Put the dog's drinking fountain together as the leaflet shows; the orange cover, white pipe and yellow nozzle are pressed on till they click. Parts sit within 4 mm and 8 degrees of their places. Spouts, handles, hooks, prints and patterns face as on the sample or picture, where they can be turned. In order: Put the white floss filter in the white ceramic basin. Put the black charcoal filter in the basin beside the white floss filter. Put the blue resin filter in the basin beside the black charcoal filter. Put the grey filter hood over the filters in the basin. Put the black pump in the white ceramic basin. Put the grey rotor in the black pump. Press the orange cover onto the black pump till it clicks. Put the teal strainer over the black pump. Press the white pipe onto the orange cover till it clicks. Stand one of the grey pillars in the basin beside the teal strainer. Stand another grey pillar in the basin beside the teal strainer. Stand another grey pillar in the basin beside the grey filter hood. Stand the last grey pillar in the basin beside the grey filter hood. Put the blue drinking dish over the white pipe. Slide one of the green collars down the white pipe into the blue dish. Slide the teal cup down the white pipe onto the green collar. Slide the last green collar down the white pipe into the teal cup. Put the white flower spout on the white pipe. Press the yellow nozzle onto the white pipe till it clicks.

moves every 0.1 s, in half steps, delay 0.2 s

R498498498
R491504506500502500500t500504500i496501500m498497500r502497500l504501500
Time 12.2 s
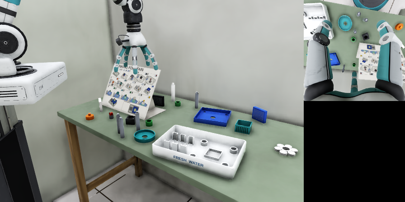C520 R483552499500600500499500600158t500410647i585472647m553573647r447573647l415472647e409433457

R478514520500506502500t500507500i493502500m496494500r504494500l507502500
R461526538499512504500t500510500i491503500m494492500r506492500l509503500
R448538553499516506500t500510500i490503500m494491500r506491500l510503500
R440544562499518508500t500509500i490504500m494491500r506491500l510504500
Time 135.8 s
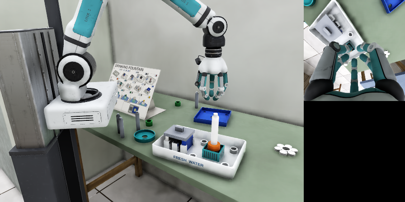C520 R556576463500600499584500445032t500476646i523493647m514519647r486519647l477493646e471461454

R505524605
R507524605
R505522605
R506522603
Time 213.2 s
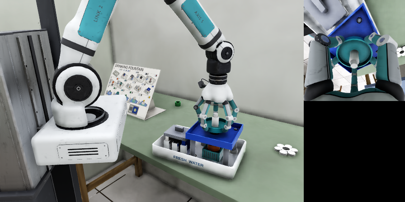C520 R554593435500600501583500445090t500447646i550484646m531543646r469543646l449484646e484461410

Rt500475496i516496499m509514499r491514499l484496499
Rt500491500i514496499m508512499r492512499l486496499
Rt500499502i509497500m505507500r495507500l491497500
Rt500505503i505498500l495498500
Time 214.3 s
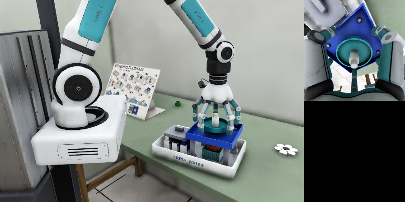C520 R554593435500600500583500445136t500424646i572477646m544561646r455561646l428477646e484461410

R512438523t500510500i490503500m493491500r506491500l510503500
R522442549t500510500i489504500m493491500r507490500l511504500
R529472574t500507500i489504500m493491500r507490500l512504500
R526510590t500505500i489504500m493490500r507491500l512504500
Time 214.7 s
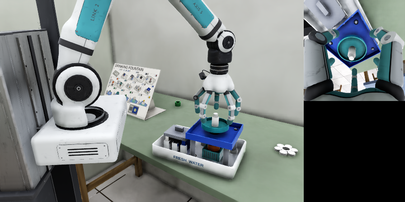C520 R556584439500600501583500445119t500432646i565479646m539554646r460555646l435479646e481459409

R511534598t500505500i488503500m493490500r507491500l512504500
R494538599t500506500i488503500m493490500r507490500l511504500
R480536598t500507500i488503500m493490500r507490500l511504500
R472536597t500508500i489504500m493491500r507490500l511503500
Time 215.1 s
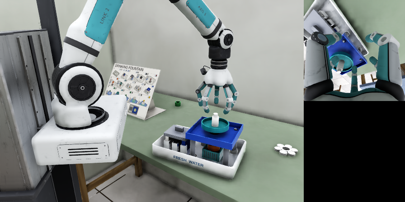C520 R561587458499600500583500445096t500440646i552483646m531543646r468544646l449484646e487464417

R468536596t500510500i489504500m493491500r507491500l511503500
R464536595t500511500i489504500m493491500r507491500l511503500
R462536595t500512500i490503500m497495500r506492500l509503500
R463536593t500511500i496502500m498496500r503496500l504501500
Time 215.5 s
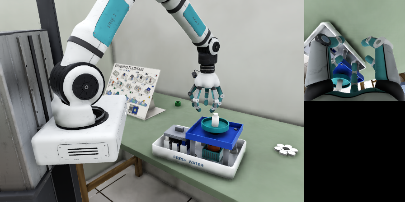C520 R555595480500600500583500445071t500450646i539487646m523532646r476533646l461487646e491470428

R461536592t500511500i497501500m498497500r502497500l504501500
R461536592t500502500i495502499m497496499r503496499l505502499
R461536592t500510496i482506493m489485493r511485493l518506493
R461536590t500502500i499500500m500499500r500499500l501500500
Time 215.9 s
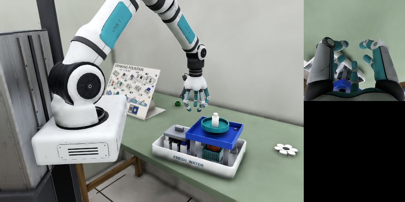C520 R547603500500600500583500445053t500464646i532490646m520527646r481527646l468489646e491477440

R465540583t500502500i499500500m500499500r500499500l501500500
R469544568t500509497i492503496m494492496r505493496l508503496
R480542541t500499501i505498502m503504502r497504502l495499502
R491532517t500499500i503499501m501502501r498502501l497499501
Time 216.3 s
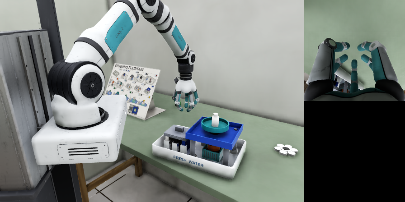C520 R539613521500600500583500445040t500468645i524492644m516521644r485521644l476492644e491489455

R498516502t500496503i510497504m506509504r494509504l490497504
R498504498500500500500m503505502
Rr498503501
hold
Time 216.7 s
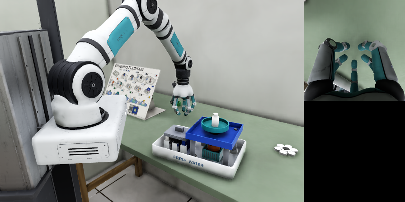C520 R538618523500600500583500445045t500468646i528491646m517524646r483524646l472491646e491492457

hold
hold
R498496498
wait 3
B500503500
B500510500
B500520500
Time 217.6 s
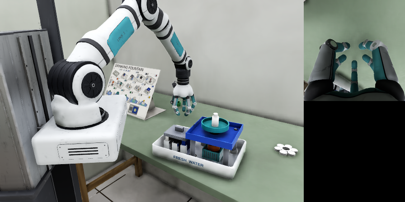C520 R538618523500600500583500445048t500468647i530490647m519526647r481526646l470490646e492492458

B500531500
B500540501
B500547501
B500551501
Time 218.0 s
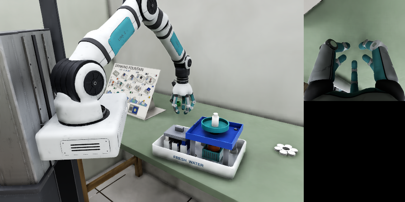C520 R538618531500600500583500445048t500468647i530490647m519526647r481526646l470490646e492493465

B500553500
B500552501
R499496496 B500549501
B500544501
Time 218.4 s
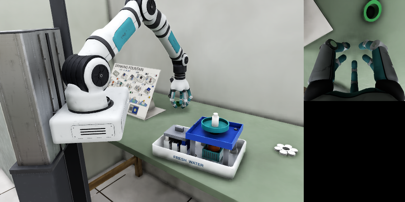C520 R537618553500600500583500445048t500468647i530490647m519526647r481526646l470490646e491492487

B500537500
B500528500
B500517500
B500507500
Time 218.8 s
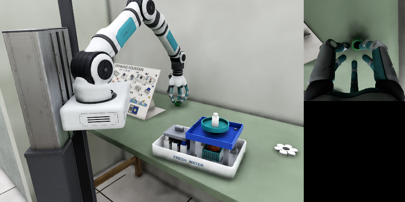C520 R537618572500600500584500445048t500468647i530490647m519526647r481526646l470490646e491492506

hold
hold
hold
hold
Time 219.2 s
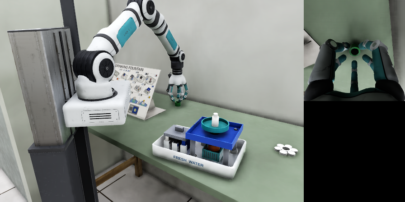C520 R537618576500600500584500445048t500468647i530490647m519526647r481526646l470490646e491492510

hold
hold
hold
R501510496
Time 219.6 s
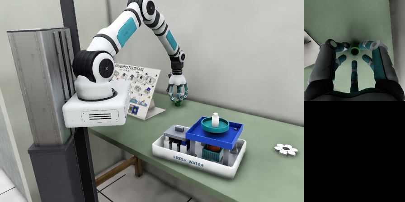C520 R537618576500600500584500445048t500468647i530490647m519526647r481526646l470490646e491492510

R503522492
R501528494
R498526498
R498516498
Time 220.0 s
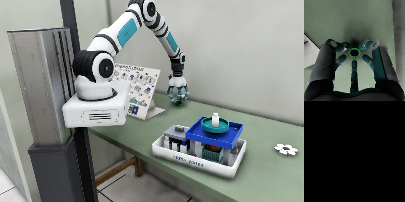C520 R538622576500600500584500445048t500468647i530490647m519526647r481526646l470490646e492494511

hold
R498498498
hold
hold
hold
